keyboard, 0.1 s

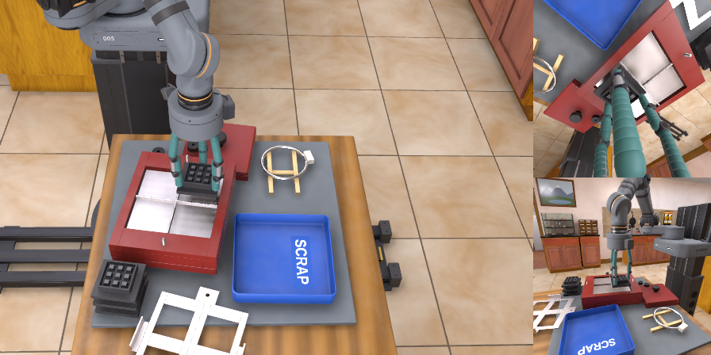R -93 916 859, 0 100 0, -11 0 -99, 69. Base. Camera 1895, 3 73 68, 100 -5 0

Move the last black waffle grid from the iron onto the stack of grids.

> a7 r14 s13 x11
